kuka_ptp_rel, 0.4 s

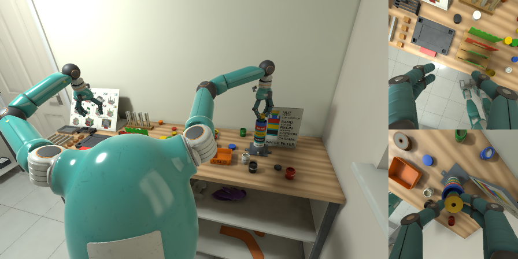R joints 112 36 93 77 81 103 161, 378 -618 231, 0 -1 -100, 31 -95 1, 26, tips 0 -23 145, 12 20 146, -12 21 146. L joints 102 69 -56 91 -86 99 -52, 546 245 284, 25 -5 -97, -16 -99 1, 70, tips 0 44 145, 12 -43 146, -12 -43 146. Torso joints 458. Base. Camera -528 -148 708, 87 -11 -49, -16 -99 -6

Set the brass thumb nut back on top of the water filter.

R: PTP_REL {A1 0.12, A2 0.02, A3 0.46, A4 0.08, A5 -0.13, A6 -0.41, A7 -7.12}
R: GRIP(28.0)
R: SET_thumb({thumb_x 0.0, thumb_y -16.7, thumb_z 5.1})
R: SET_index({index_x 0.0, index_y 13.0, index_z 3.3})
R: SET_middle({middle_x 0.0, middle_y 12.3, middle_z 3.4})
L: PTP_REL {A1 0.04, A2 -0.08, A3 -0.02, A4 -0.05, A5 -0.03, A6 0.03, A7 0.02}
L: GRIP(70.2)
